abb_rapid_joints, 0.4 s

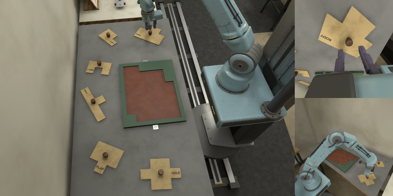R joints 40 39 -6 100 -8 48 20, 440 -366 65, 0 -1 -100, -98 -17 0, 34. Torso joints 519. Base. Camera 561 608 921, -6 -52 -85, -99 12 0
MoveAbsJ [39.9,38.7,-5.6,99.9,-8.1,48.0,19.8], vmax, fine, tool0;
g_MoveTo 34.0;
Set_torso [519.0];
Set_base [0.0,0.0,0.0];

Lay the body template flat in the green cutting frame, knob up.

MoveAbsJ [40.7,41.3,-5.1,99.8,-6.7,45.4,19.7], vmax, fine, tool0;
Set_base [0.0,0.1,0.0];
